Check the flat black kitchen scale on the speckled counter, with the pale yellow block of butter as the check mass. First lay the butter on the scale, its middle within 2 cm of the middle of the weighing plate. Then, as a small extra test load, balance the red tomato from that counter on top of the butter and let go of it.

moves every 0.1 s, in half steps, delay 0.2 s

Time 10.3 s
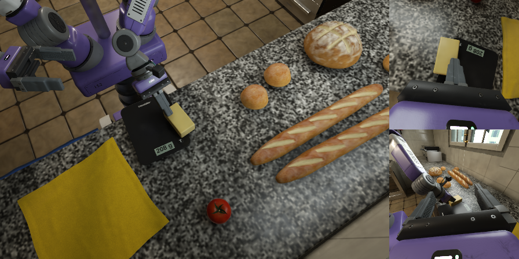C565 R427614341599513502505478403094e348572403 L477669340540574446419500441000e487583424

R513576464506486519500 L508474501495500496540
R517596459508484524500 L515482501495500496540
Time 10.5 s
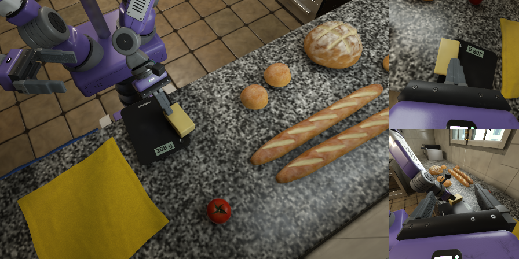C565 R427618340599517504508480402094e349572398 L478666340541572444419500441005e486581426

R519604458509482529500 L516490502495500496540
R518604460506482530500 L518494504494500498540
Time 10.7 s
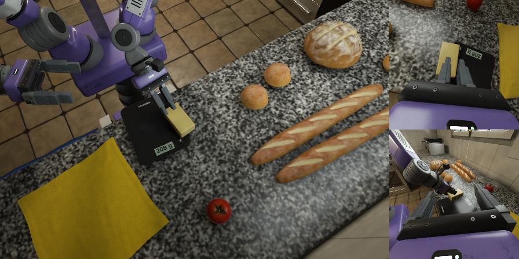C565 R429627336596524511515483403094e352574387 L479663340542571443419500441034e486580428

R520604462505482529500 L517500506496500499539
R521604465503484529500 L513502505
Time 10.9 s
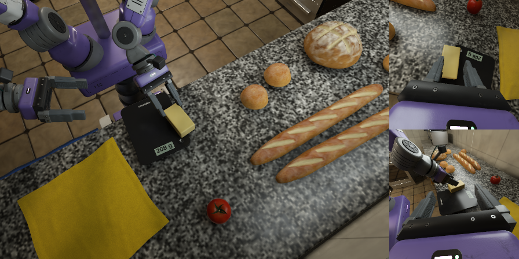C565 R431641330591536520525489404094e356577376 L481662341543569441419500441070e486580429

R521602469503484529500
R521592478502486524500
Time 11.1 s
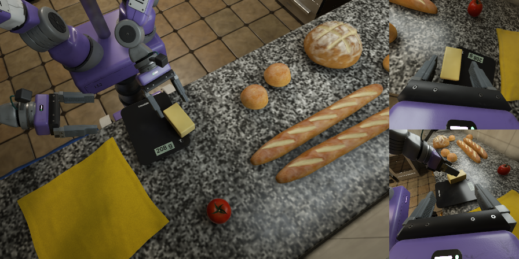C565 R434652326585545526533493406094e360581366 L483663341543568441419500441094e486580430

R519570490500490519500
R513544498500494513500
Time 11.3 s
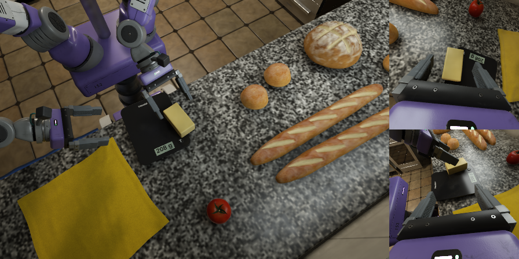C565 R436663324579553532539498408094e365586359 L483663341543568441419500441094e486580430

R506518500
R500504500499500502500
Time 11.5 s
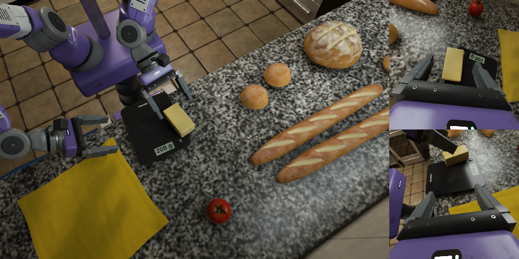C565 R437667323576556534541499409094e368588356 L483663341543568441419500441094e486580430

hold
hold
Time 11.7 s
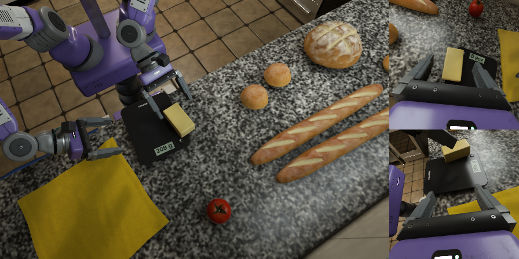C565 R438669323575557534541500409094e368588356 L483662341543568441419500441094e486580430

R509516503 L507516487
R518532509 L515534476
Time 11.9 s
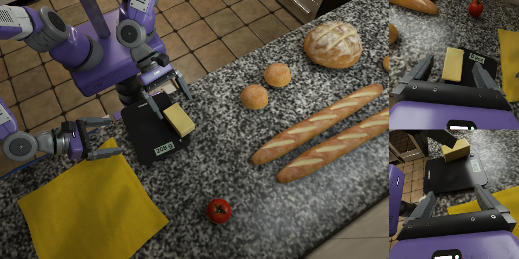C565 R438669323575557534541500409094e368588356 L483662341543568441419500441094e486580430

R522542510 L519542471
R522542510 L518540473500500500494
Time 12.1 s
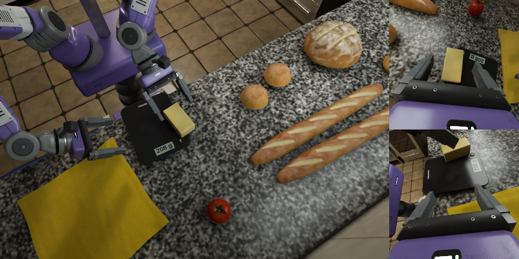C565 R440673325575557534541500409094e369589355 L485667338543568441419500441094e488582427

R516534510 L513528481
R511522506 L508520488498500499482
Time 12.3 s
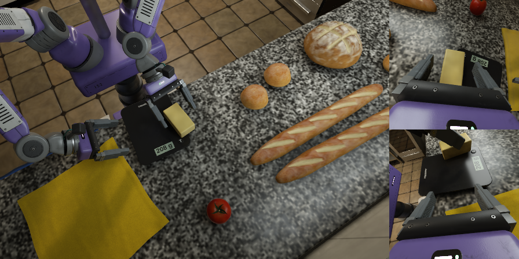C565 R442678326575557534542500409094e371591353 L486671335543568441419500441094e490585423

R506510502 L507514492
L506512494500500500470
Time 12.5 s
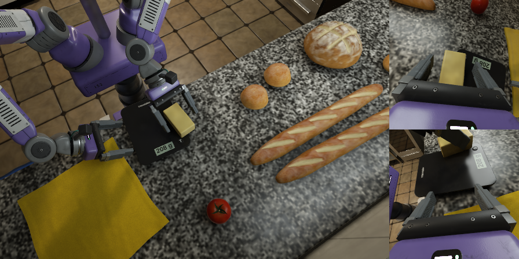C565 R443680326575557534541500409094e372593351 L487673334543568440419500441089e491587421

L505510493
L503510492
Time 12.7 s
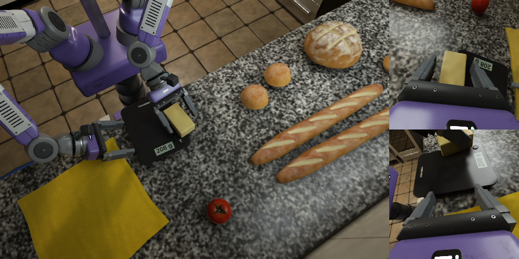C565 R443680326575557534541500409094e372593351 L488674333543568441419500441064e491588420

L502506494
hold
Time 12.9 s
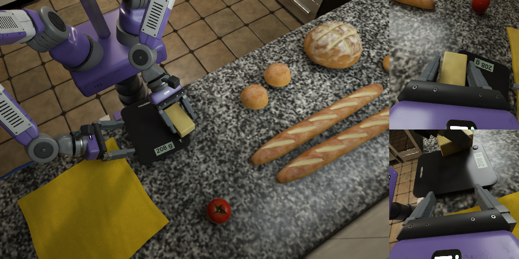C565 R443680326575557534541500409094e372593351 L488675332543568441419500441064e492589419

hold
hold
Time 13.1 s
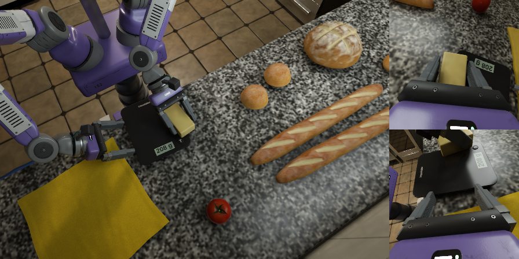C565 R443680326575557534541500409094e372593351 L488675332543568440419500441064e492589418

L500500500500500500497
hold
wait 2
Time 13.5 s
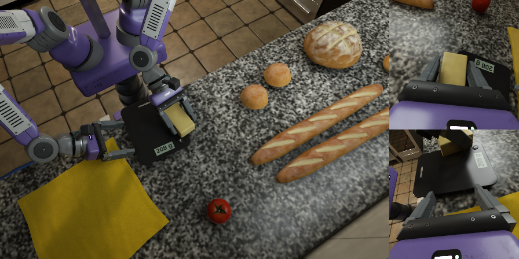C565 R443680326575557534541500409094e372593351 L488675332543568441419500441064e492589418

L500500500500500500497
hold
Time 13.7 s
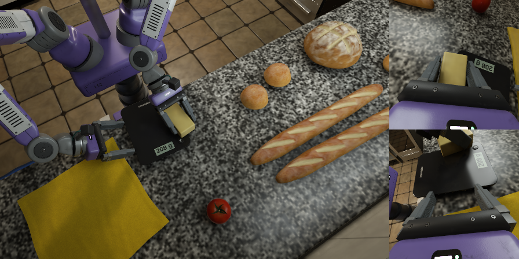C565 R443680326575557534541500409094e372593351 L488675332543568441419500441061e492589418

L500500500500500500497
hold
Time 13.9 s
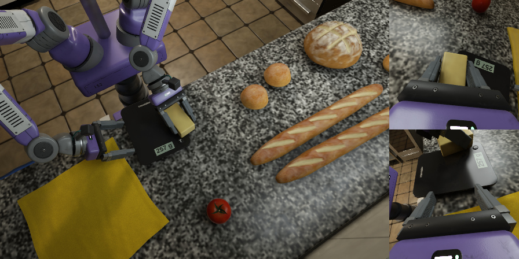C565 R443680326575557534541500409094e372593351 L488675332543568440419500441059e492589418

L500500500500500500497
L500500500500500500497
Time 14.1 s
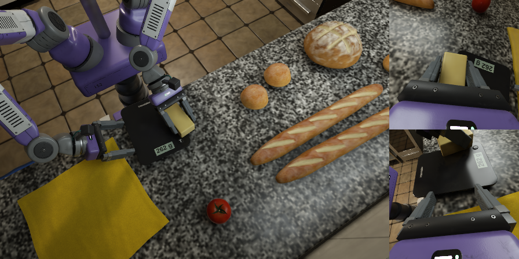C565 R443680326575557534541500409094e372593351 L488675332543568440419500441058e492589418

L497492501500500500497
L492476504500500500497
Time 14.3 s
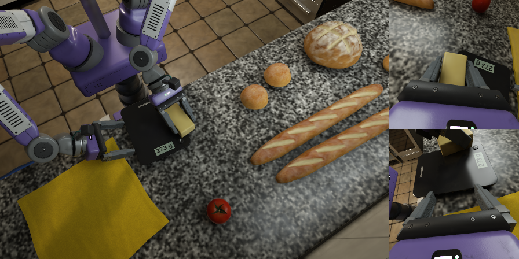C565 R443680326575557534541500409094e372593351 L488675332543568441419500441057e492589418

L474462512
L451464525500502500497
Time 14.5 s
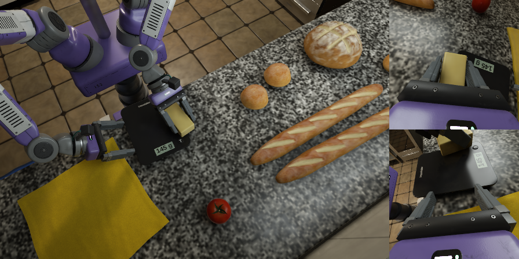C565 R443680326575557534541500409094e372593351 L488673333543568441419500441057e491587420

L441476530
L449492524500502500497
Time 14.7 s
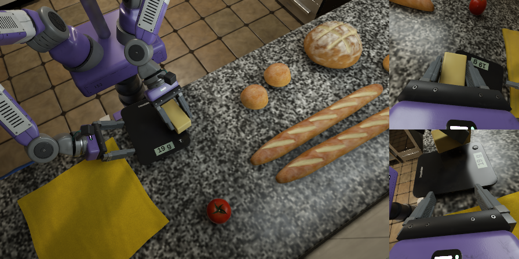C565 R443680326575557534541500409094e372593351 L483669335543568440419500441056e489585422

L469500517500502500500
L487502506
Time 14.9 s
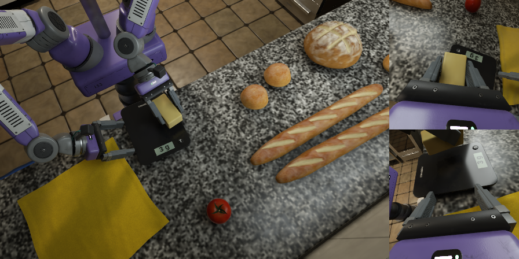C565 R443680326575557534541500409094e372593351 L476668338542568440418500442056e486583422

L497500501500500500497
hold
